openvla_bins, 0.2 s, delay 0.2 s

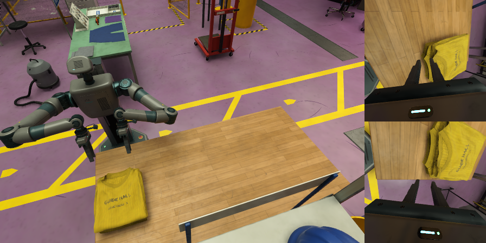R -574 231 1244, 15 89 42, 24 38 -89, 40. L -355 193 1302, 15 94 30, 17 27 -95, 30. Base. Camera 1248, -4 -66 -75

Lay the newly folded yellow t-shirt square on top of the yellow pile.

135 146 123 130 125 127 88 126 143 129 113 134 130 60 128 128 128
